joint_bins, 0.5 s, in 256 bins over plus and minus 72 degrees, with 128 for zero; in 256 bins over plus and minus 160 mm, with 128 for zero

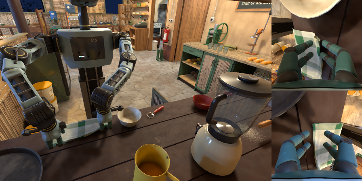R joints 91 22 -119 54 -61 87 26, 520 -209 901, -37 0 -93, -93 0 37, 36, tips 19 -26 131, 19 26 131, -19 27 131, -19 -27 131. L joints 74 -5 -82 38 -95 97 42, 503 2 900, -33 1 -94, 94 0 -33, 21, tips 19 20 131, 19 -17 130, -19 -17 130, -19 17 130. Torso joints 738. Camera 1038 -49 1400, -80 33 -50, 37 93 2

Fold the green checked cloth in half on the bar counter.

128 128 128 128 128 128 128 83 128 128 128 128 128 128 128 128 128 128 128 128 128 129 128 130 128 127 129 80 128 128 128 128 128 128 128 128 128 128 128 128 128
